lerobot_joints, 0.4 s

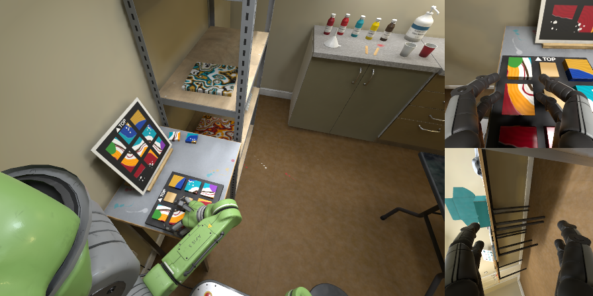R joints 0 -32 45 22 119 129 125, -14 -262 740, -90 -26 -36, 35 10 -93, 126, tips 18 -74 147, 18 74 147, -18 74 147, -18 -74 147. L joints -23 -33 36 87 9 -144 -106, 307 290 901, -5 78 -63, 100 7 0, 65, tips 18 41 147, 18 -40 147, -18 -40 146, -18 40 147. Torso joints 814. Base. Head 20 51. Camera 102 26 1655, 59 22 -78, 35 -94 0
{"right_j1.pos": 0.0, "right_j2.pos": -31.6, "right_j3.pos": 44.8, "right_j4.pos": 21.7, "right_j5.pos": 118.8, "right_j6.pos": 128.6, "right_j7.pos": 124.5, "right_grip.pos": 100, "right_thumb_x.pos": 18.4, "right_thumb_y.pos": -73.8, "right_thumb_z.pos": 146.7, "right_index_x.pos": 18.4, "right_index_y.pos": 73.7, "right_index_z.pos": 146.7, "right_middle_x.pos": -18.4, "right_middle_y.pos": 73.7, "right_middle_z.pos": 146.7, "right_ring_x.pos": -18.4, "right_ring_y.pos": -73.7, "right_ring_z.pos": 146.7, "left_j1.pos": -23.2, "left_j2.pos": -33.0, "left_j3.pos": 36.5, "left_j4.pos": 86.8, "left_j5.pos": 9.0, "left_j6.pos": -143.8, "left_j7.pos": -105.5, "left_grip.pos": 52, "left_thumb_x.pos": 18.4, "left_thumb_y.pos": 40.7, "left_thumb_z.pos": 147.0, "left_index_x.pos": 18.4, "left_index_y.pos": -40.3, "left_index_z.pos": 146.7, "left_middle_x.pos": -18.4, "left_middle_y.pos": -40.1, "left_middle_z.pos": 146.4, "left_ring_x.pos": -18.4, "left_ring_y.pos": 39.9, "left_ring_z.pos": 146.7, "t1.pos": 814.4, "forward.pos": 0.0, "left.pos": 0.0, "turn_left.pos": 0.0, "pan.pos": 20.4, "tilt.pos": 51.1}

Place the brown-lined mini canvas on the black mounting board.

{"right_j1.pos": 0.0, "right_j2.pos": -31.5, "right_j3.pos": 44.8, "right_j4.pos": 21.6, "right_j5.pos": 118.8, "right_j6.pos": 128.6, "right_j7.pos": 124.5, "right_grip.pos": 100, "right_thumb_x.pos": 18.4, "right_thumb_y.pos": -73.8, "right_thumb_z.pos": 146.7, "right_index_x.pos": 18.4, "right_index_y.pos": 73.6, "right_index_z.pos": 146.7, "right_middle_x.pos": -18.4, "right_middle_y.pos": 73.6, "right_middle_z.pos": 146.7, "right_ring_x.pos": -18.4, "right_ring_y.pos": -73.6, "right_ring_z.pos": 146.7, "left_j1.pos": -14.0, "left_j2.pos": -35.3, "left_j3.pos": 51.5, "left_j4.pos": 87.9, "left_j5.pos": 28.1, "left_j6.pos": -158.8, "left_j7.pos": -100.5, "left_grip.pos": 52, "left_thumb_x.pos": 18.4, "left_thumb_y.pos": 41.0, "left_thumb_z.pos": 147.0, "left_index_x.pos": 18.4, "left_index_y.pos": -40.9, "left_index_z.pos": 146.7, "left_middle_x.pos": -18.4, "left_middle_y.pos": -40.0, "left_middle_z.pos": 146.5, "left_ring_x.pos": -18.4, "left_ring_y.pos": 40.3, "left_ring_z.pos": 146.7, "t1.pos": 814.4, "forward.pos": 0.0, "left.pos": 0.1, "turn_left.pos": 0.0, "pan.pos": 20.2, "tilt.pos": 51.1}
